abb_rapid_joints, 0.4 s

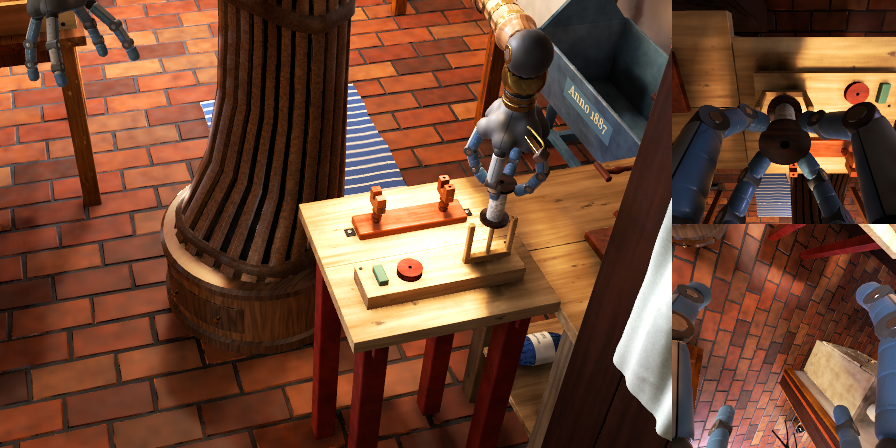R joints -15 9 -5 108 21 -102 -3, 570 44 329, 9 39 -92, 84 47 28, 195, tips 0 -110 179, 109 0 179, 0 109 179, -109 0 179. L joints -64 -41 107 79 39 -92 142, 254 846 240, 0 0 -100, 99 14 0, 50, tips 0 35 178, 34 -1 178, 0 -34 178, -36 -1 178. Torso joints 697. Camera 1533 1362 1312, -61 -43 -67, -60 80 4
T_ROB_R: MoveAbsJ [-15.5,8.6,-5.5,108.5,20.7,-102.5,-3.4], vmax, fine, tool0;
T_ROB_R: g_MoveTo 195.4;
T_ROB_R: Set_thumb [0.0,-109.6,178.9];
T_ROB_R: Set_index [109.4,0.0,179.0];
T_ROB_R: Set_middle [0.0,109.4,179.0];
T_ROB_R: Set_ring [-109.4,0.0,179.0];
T_ROB_L: MoveAbsJ [-63.9,-40.5,106.7,78.8,38.5,-92.0,142.2], vmax, fine, tool0;
T_ROB_L: g_MoveTo 50.0;
T_ROB_L: Set_thumb [0.0,35.3,178.2];
T_ROB_L: Set_index [34.1,-0.7,178.3];
T_ROB_L: Set_middle [0.1,-34.3,177.8];
T_ROB_L: Set_ring [-35.5,-0.9,177.9];
Set_torso [697.4];

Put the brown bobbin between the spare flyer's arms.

T_ROB_L: MoveAbsJ [-64.4,-40.1,106.5,76.8,38.1,-90.1,141.7], vmax, fine, tool0;
T_ROB_L: g_MoveTo 35.2;
T_ROB_L: Set_thumb [0.0,20.7,171.5];
T_ROB_L: Set_index [12.1,-1.5,168.3];
T_ROB_L: Set_middle [-0.7,-15.3,169.7];
T_ROB_L: Set_ring [-14.7,-1.1,168.1];
